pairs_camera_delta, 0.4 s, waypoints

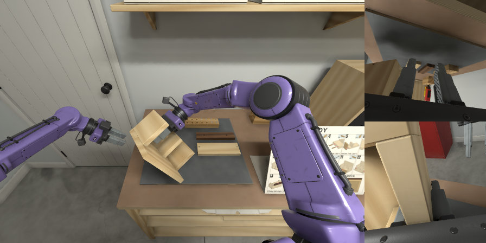R -109 66 585, -72 69 -11, -51 -42 75, 22. L -273 81 660, 70 43 57, -18 -67 72, 32. Base. Head -15 43. Camera 655, 0 -73 -68

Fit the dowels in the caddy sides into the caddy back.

R: position x=-14 y=+7 z=-8 rotation rx=-37.5 ry=+22.2 rz=+14.0 grip=-22 | L: position x=+0 y=+0 z=-1 rotation rx=+0.1 ry=+0.0 rz=+0.0 | base forward=+0 left=+0 turn_left=+0.0
